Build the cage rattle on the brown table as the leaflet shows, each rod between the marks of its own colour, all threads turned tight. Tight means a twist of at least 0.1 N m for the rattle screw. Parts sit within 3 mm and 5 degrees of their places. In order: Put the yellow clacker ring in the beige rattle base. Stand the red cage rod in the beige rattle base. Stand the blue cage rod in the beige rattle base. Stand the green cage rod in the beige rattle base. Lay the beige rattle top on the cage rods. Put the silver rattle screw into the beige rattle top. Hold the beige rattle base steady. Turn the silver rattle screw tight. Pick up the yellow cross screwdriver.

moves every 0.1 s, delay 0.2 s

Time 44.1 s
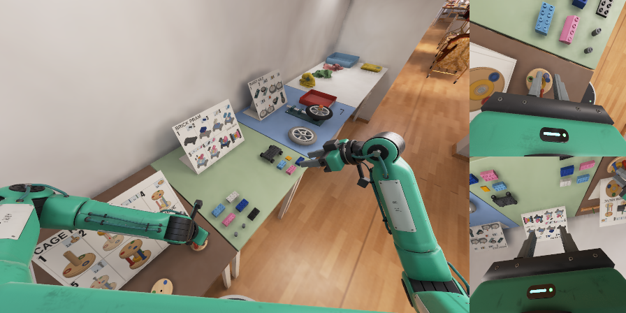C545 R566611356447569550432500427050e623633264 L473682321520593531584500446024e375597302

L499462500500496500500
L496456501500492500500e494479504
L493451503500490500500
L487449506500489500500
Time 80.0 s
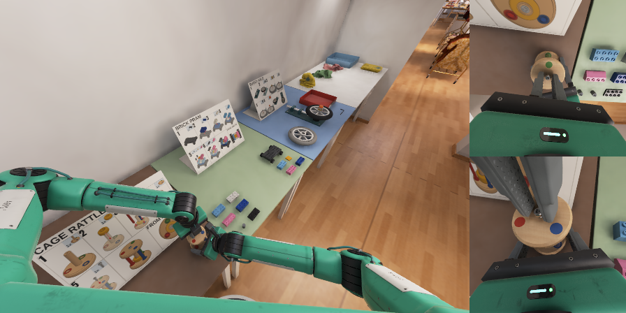C545 R466699319427562529536500593075e591643278 L466679319501600502552498586018e378593307

L501500500500446499500
L501499499500446499500
L500499499500446500500
L500499499500447500500e499513490
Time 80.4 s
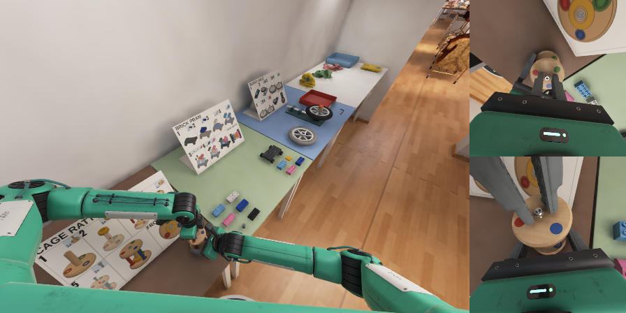C545 R466699319427562528536500593075e591643278 L465679319501600502483499599018e377599302

L501499499500447499500
L501499499501446499500
L500500499501447499500
L500500499500447499500e501514490
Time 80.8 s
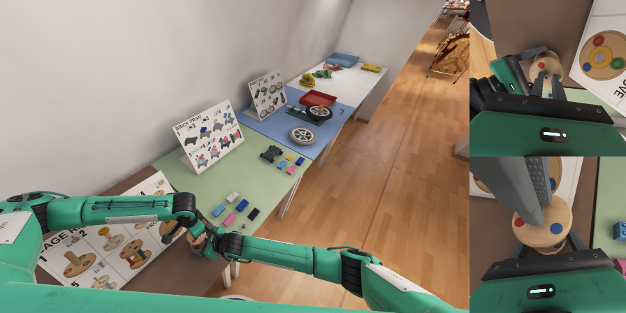C545 R466699319427562528536500593075e591643278 L465679319500600502412500548018e376606297

L501499499500446499500
L501499499500446500500
L501499499500447500500
L500499499500446499500e503514488
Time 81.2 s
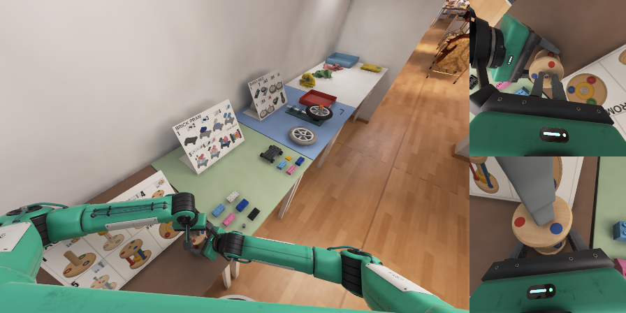C545 R466699319427562528536500593075e591643278 L465679319500600502405501470018e376612292

L500499499500447499500
L500500499501451499500
L501500499501469500500
L501499499500489500500
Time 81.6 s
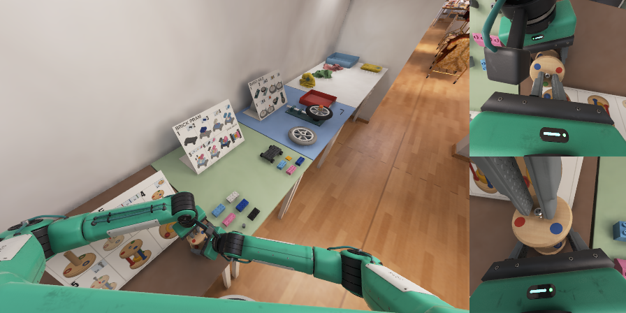C545 R466699319427562528536500593075e591643278 L465679319500600501447501415018e377619285

hold
L501499499500500500482
L501499499
hold
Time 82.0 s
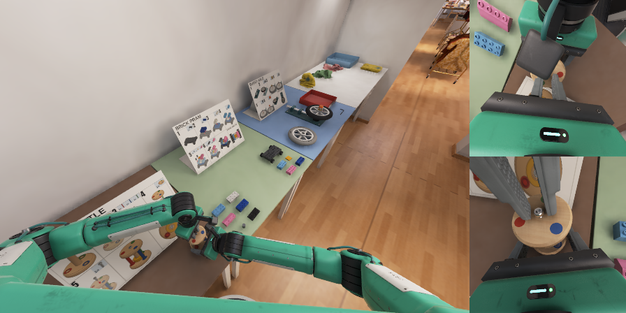C545 R466699319427562528536500593075e591643278 L465679319501600502463502407010e378620285

hold
L501499499500504500500
L501499499500524501500e499491509
L501499499500544501500
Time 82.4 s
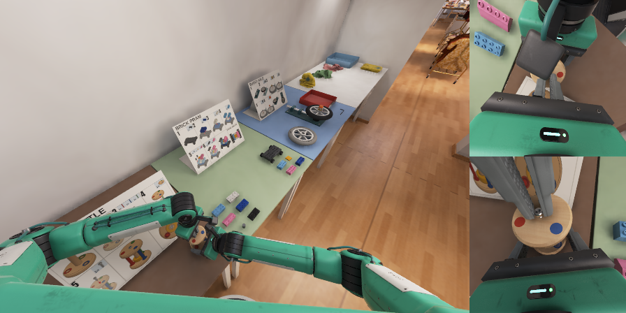C545 R466699319427562529536500593075e591643278 L465679319501600502463502407010e378619285

L501499499500553501500
L501499499500555501500e497483516
L501499498500555501500
L500499498500556501500
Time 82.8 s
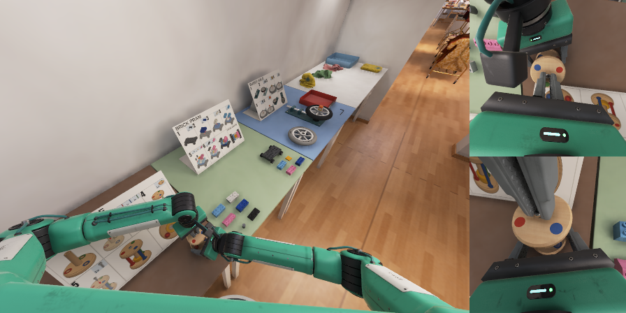C545 R466699319427561529536500593075e591643278 L466679319501600502410501457010e377613291

L500499498500556501500e500483515
L500499498500555502500
L500499498500555502500
L500499498500555502500
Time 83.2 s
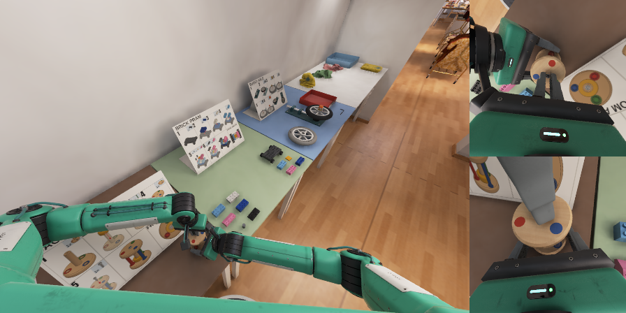C545 R465699319427562529536500593075e591643278 L466679319501600502408500539010e376606297

L499499498500555502500e502483514
L499499499500555502500
L500499499500556502500
L500500499501556501500e504484513
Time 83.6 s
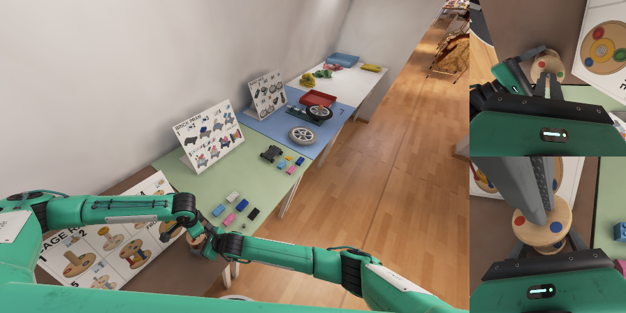C545 R465699319426561529536500593075e591643278 L466679319501600502456499590010e377599302

L500500499501555501500
L500500500500555501500
L500500500500556502500
L501499500501555501500e507482514
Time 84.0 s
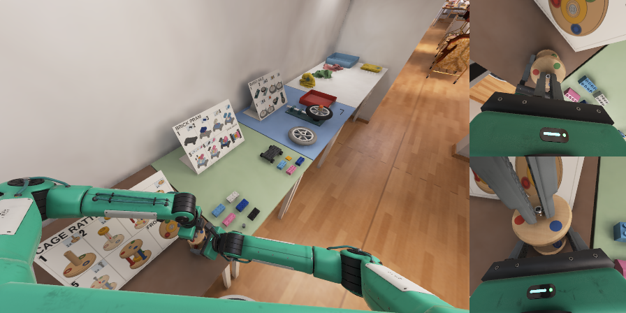C545 R465699319426561528536501593075e591643278 L466679319501600501547498588010e378593307

L501499500501555501500
L501499501501555501500
L502499501501555501500
L502499501501555501500e512481515
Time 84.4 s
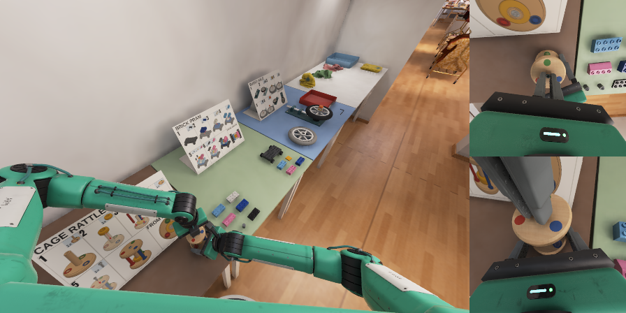C545 R466699319426561528536501593075e591643278 L465679318500600501594499534010e381585312

L502499501501556501500
L502499501501556500500
L503499500501556500500
L503498500501555500500
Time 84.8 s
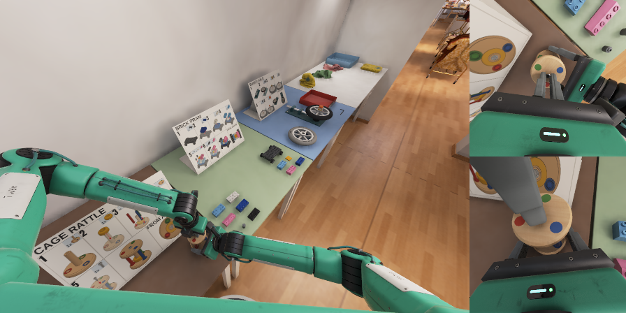C545 R466699319426561528537501593075e591643278 L465680318500600501583501445010e385577318

L503498500500555500500
L504499499500552500500e517479514
L504499499501533500500e513486510
L503499499501512500500e505495504
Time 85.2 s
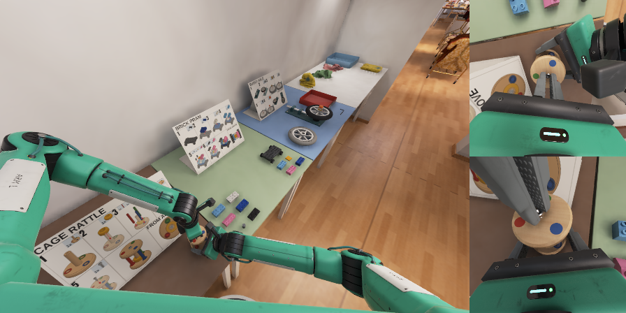C545 R466699319426561529537500593075e591643278 L465680319500600502518502402010e391569323

R499500498500500500500
hold
L503499499500499499510
L503500499500499499508
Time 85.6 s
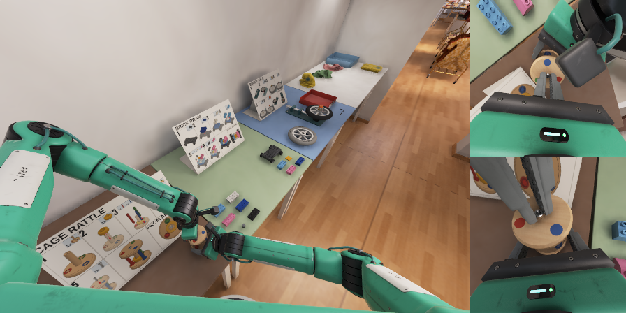C545 R466699319426561529536500593075e591643277 L465679319500600502507502400010e392568324

L502501499500496500500
L501500499500477500500
L501499499500456499500
L500499499500447499500
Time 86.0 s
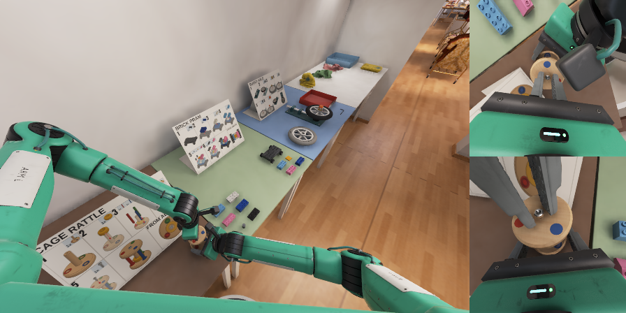C545 R466699319427562529536500593075e591643277 L465680319500600502514502401018e391570323

L499499499500445499500
L499500499500445500500
L500500499500445500500
L501499500500445499500
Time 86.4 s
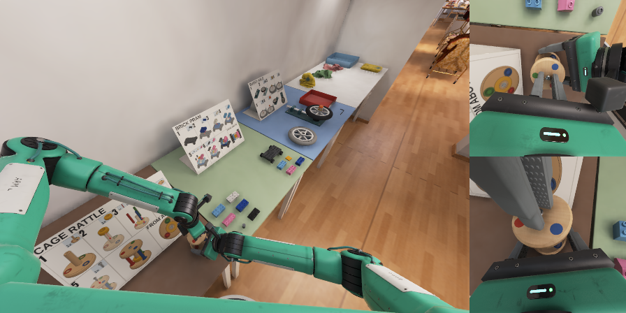C545 R466699319427562529536500593075e591643278 L465680319500600502586501448018e385578317

L501499499500445499500
L500500499500445499500e494516489
L500500499500445500500
L500499499500445500500
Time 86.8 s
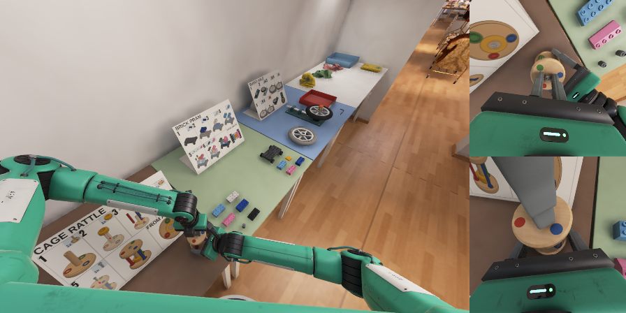C545 R466699319427562529536500593075e591643277 L465680319500600502598499518018e381586312

L500499499500445499500
L500499499500445499500
L500499499500445500500e496514490
L501499499500445500500
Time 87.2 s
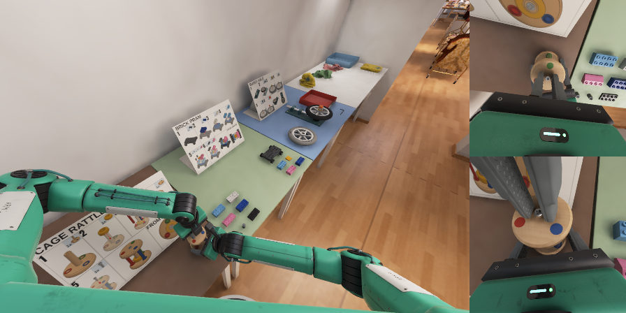C545 R466699319427562529536500593075e591643278 L465680319500600502543498590018e378594306

L501500500500445499500
L500500499500445499500
L500499499500446499500e499513490
L501499499500445500500
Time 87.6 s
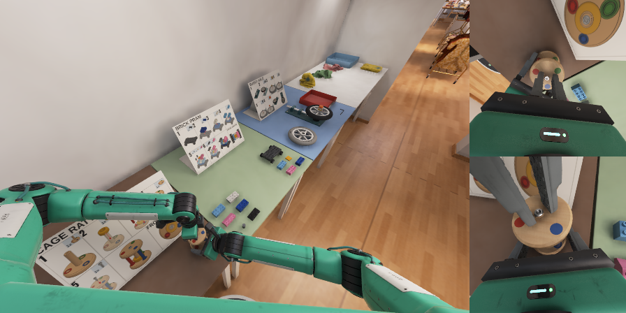C545 R466699319427562529536500593075e591643277 L465680319500600502473499596018e376601301

L501499499500445500500
L500500499500445499500
L500500499501445499500
L500499499501445500500e501514489
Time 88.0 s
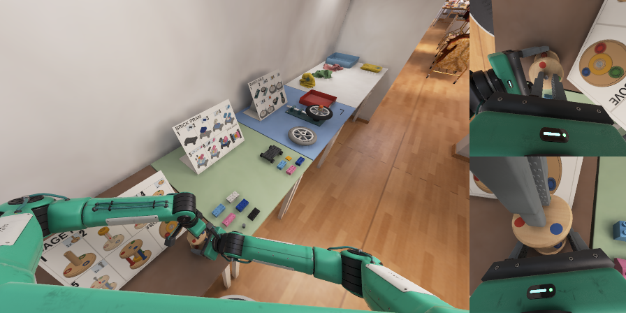C545 R466699319427562529536500593075e591643278 L465680319500600501411500545018e376607296

L501499499500446499500
L501499499500445499500
L500500499500445499500
L500499499500445499500e504515488
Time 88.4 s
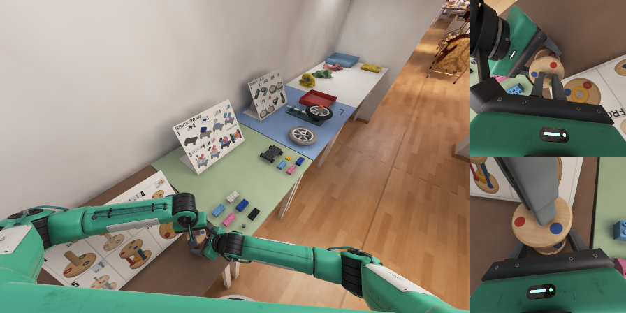C545 R466699319426561529536500593075e591643277 L465680319501600502407501464018e377614290

L501499499500448500500
L501499499500468500500
L501500499501489500500
hold
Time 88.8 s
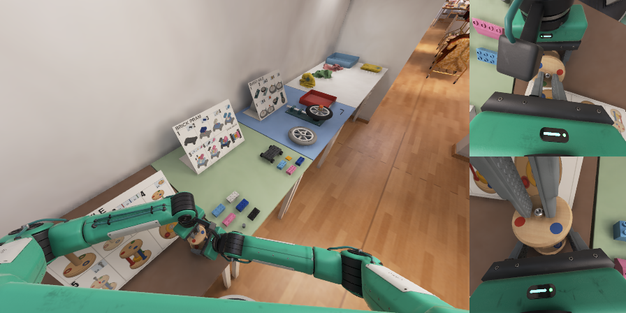C545 R466699319426561529536500593075e591643278 L466679319500600501457501410018e378620285

hold
L502499499
L503499499500500500482
hold
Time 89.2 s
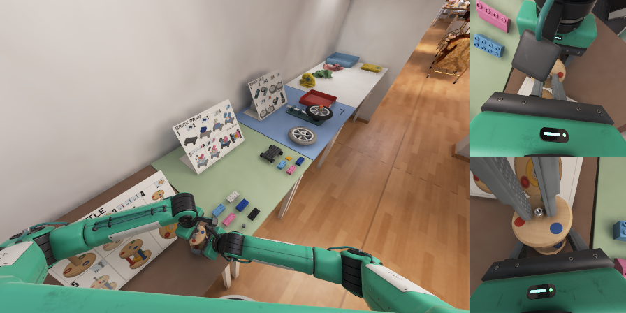C545 R466699319426561529536500593075e591643278 L465680319500600502461502408018e378620285

L501499499
hold
L501499499500504500500
L501499499500523500500
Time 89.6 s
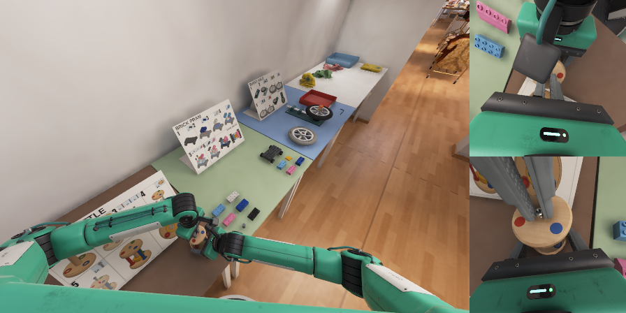C545 R466699319426561529537500593075e591643278 L466680319500600502461502408010e378620285

L501499499500544501500e497485514
L501499498500554501500
L501499498500556501500
L501499498500555501500e499483516
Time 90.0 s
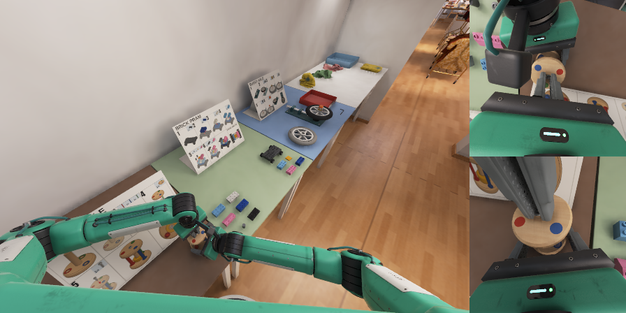C545 R466699319426561529536500593075e591643277 L466680319500600502419502442010e377615289

L501499498500555501500
L501499498500556502500
L501499498500555502500
L501499498500555502500e502483515
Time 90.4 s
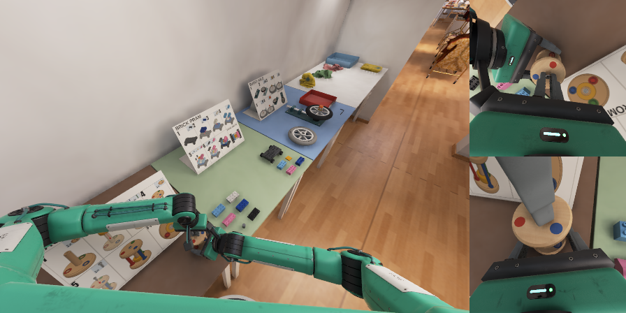C545 R466699319426561529536500593075e591643277 L466680319501600502402500521010e376608295

L500499499500555501500
L500499499500555501500
L500499499500556502500
L501498499501556502500e504483516
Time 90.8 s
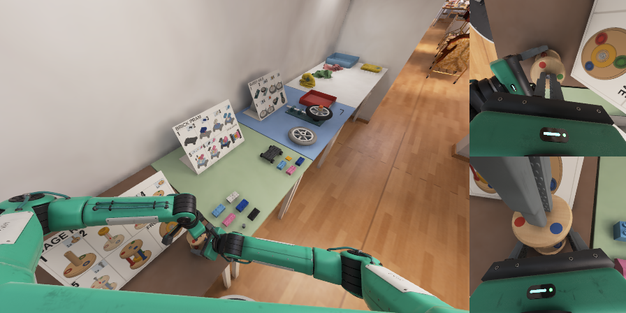C545 R465699319426561529536500593075e591643277 L466680319501600502449499586010e377602300

L501498499501555501500
L501498499500556501500
L501498499500556501500
L501498499501555501500e506482514
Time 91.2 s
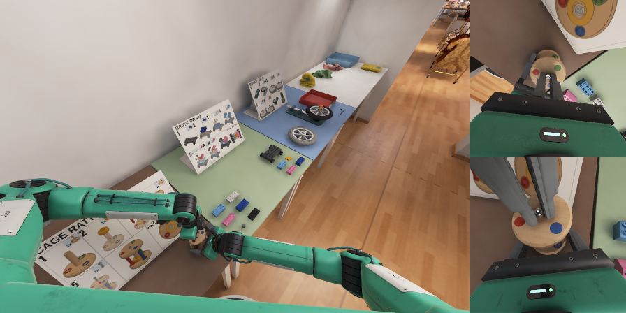C545 R466699319426561529537500593075e591643277 L466680318501600501540499592010e378595306

L501498499501555501500
L501498500501555501500
L501498500501555501500
L502498500501555501500e509481514
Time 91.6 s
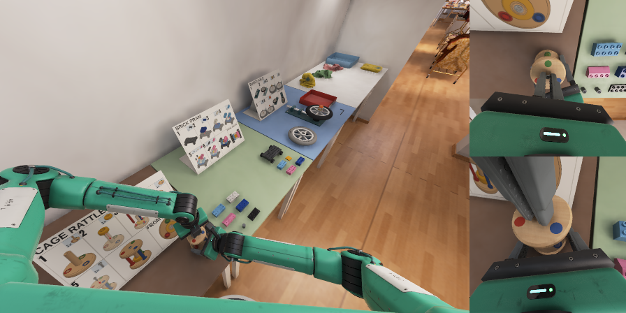C545 R466699319426561529537501593075e591643277 L466680318500600501595499532010e380587311

L502498499501556501500
L502498499501555500500
L503499499500555500500e512480514
L503499500500556500500
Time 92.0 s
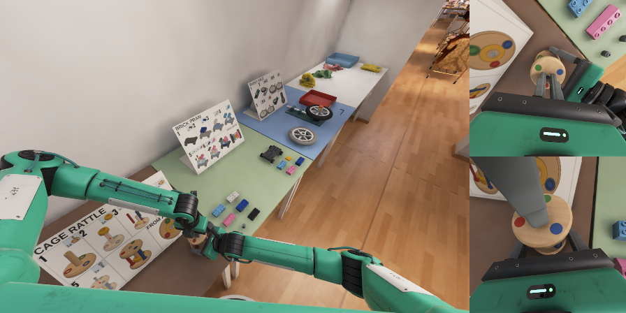C545 R466699319426561529537501593075e591643277 L466680318500600502592501461010e384580317

L503499499501556500500
L503499499501555500500
L503499499500551500500
L503499499500533500500
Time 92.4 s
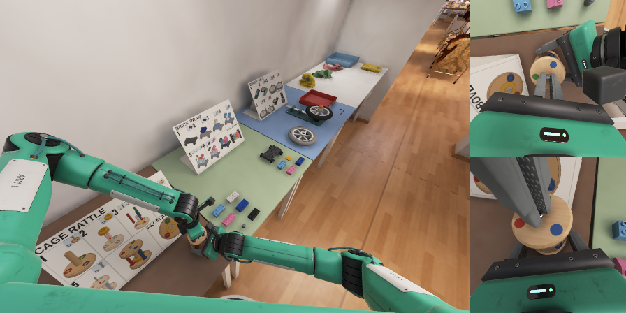C545 R466699319426561529537500593075e591643277 L466680319500600502524502403010e390571322

hold
hold
hold
L502500499500500499510
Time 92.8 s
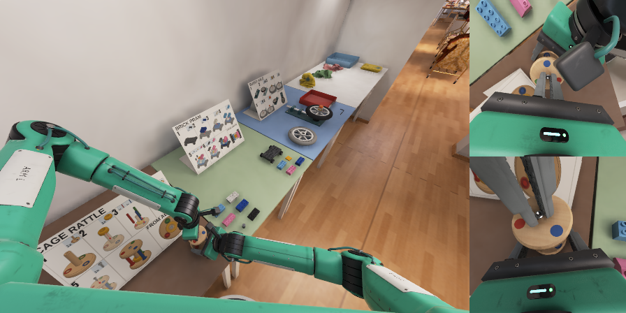C545 R466699319426561529537500593075e591643277 L466680319500600502505502400010e393568324

L502500499500500499508
hold
hold
L501499499500487500500
L501499499500465500500
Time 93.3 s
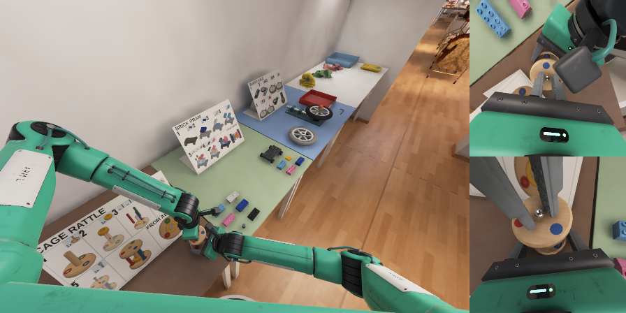C545 R466699319427562529536500593075e591643277 L466680318500600502505502400018e392568324

L500499499500450500500
L500499499500446499500
L500500499500445499500
L500500499500445500500
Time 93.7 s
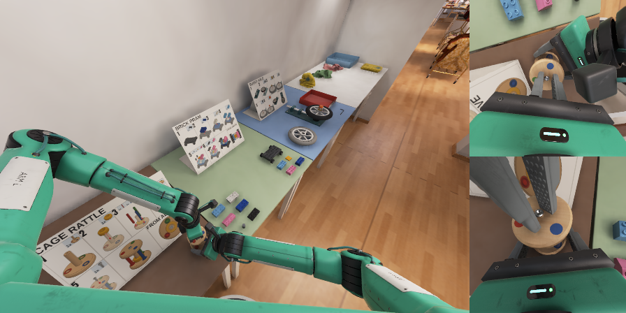C545 R466699319427562529536500593075e591643277 L466680318500600501556501417018e387575320

L500499499500445500500
L500499499500445499500e491515489
L500499499500444499500
L500499500500445500500
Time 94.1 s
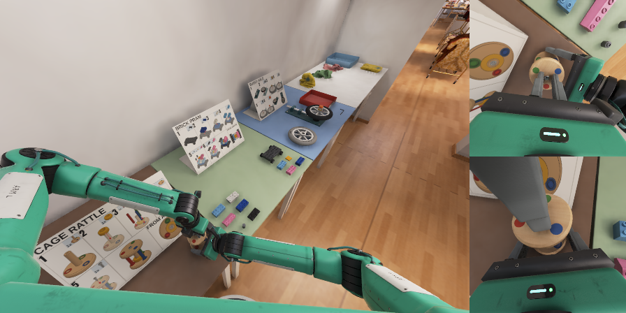C545 R466699319427562529536500593075e591643277 L466680318500600501599500485018e382583314

L500500499500445500500
L500500499500445500500
L500499499500444499500
L500499499501445499500
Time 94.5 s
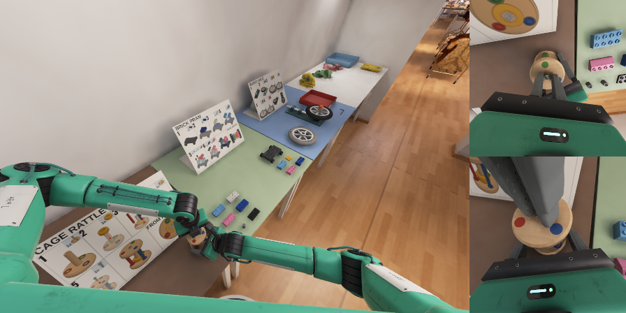C545 R466699319427562529536500593075e591643277 L466680318500600501577499563018e379591309

L501499499500445500500e498514491
L501500499500444500500
L501500500500445499500
L500499499500445499500
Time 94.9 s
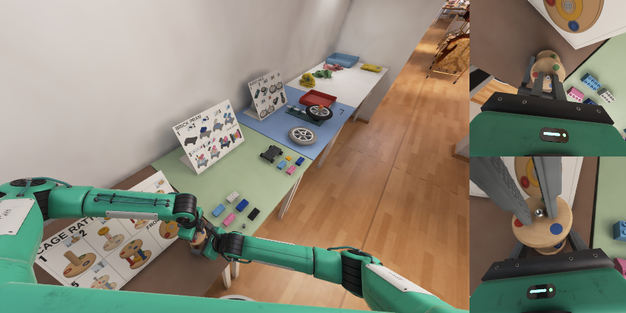C545 R466699319427562529536500593075e591643278 L466680319500600502505498600018e378598304

L500499499500445499500
L500499499500445499500e499514489
L500500499500445500500
L501500499500445500500
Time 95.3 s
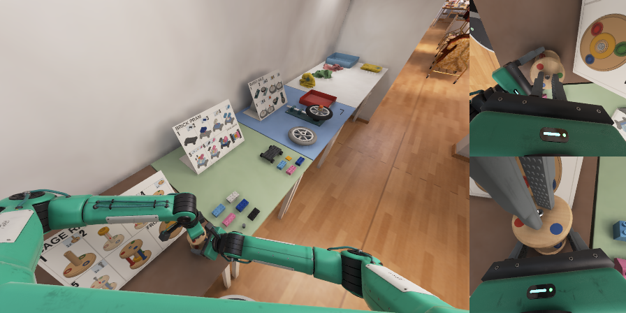C545 R466699319427562529536500593075e591643278 L466680318501600502430499571018e377605298

L501499499500445499500
L500499499501444499500e501514487
L500499499501445500500
L501500499500445499500
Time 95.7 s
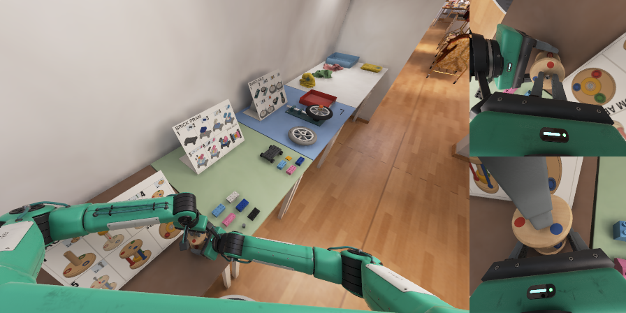C545 R466699319427561529537500593075e591643278 L466680319500600502401501485018e377611292

L501500499500445499500e503516486
L500499499500445499500
L500499499500458500500
L501500499500479500500
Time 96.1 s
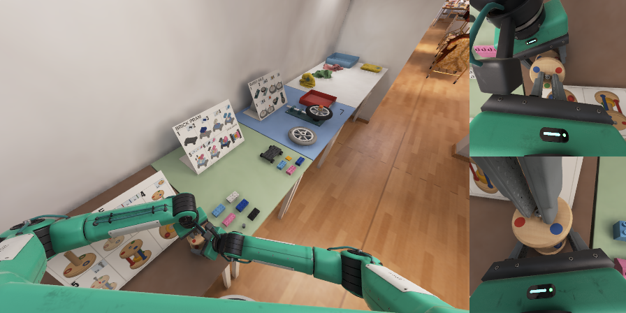C545 R466699319427562529537500593075e591643278 L466680319500600502435501424018e378618286

L501499499501495500500
hold
L500499499500500500482
hold
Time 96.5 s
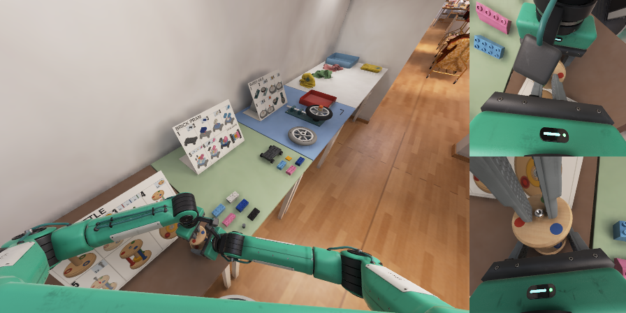C545 R466699319427562529536500593075e591643278 L466680319500600502460502408018e378620284

hold
L501499499
L501499499500513501500
L501499499500535501500e498488513
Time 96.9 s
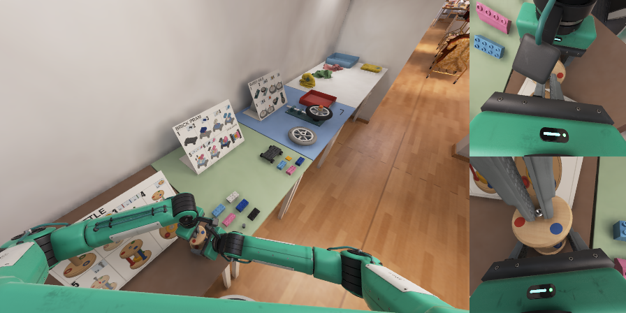C545 R466699319427562529537500593075e591643278 L466680319501600502461502408010e378620284

L501499499500550501500
L501499499500554501500
L501499498500555501500e498483516
L501499498500556501500
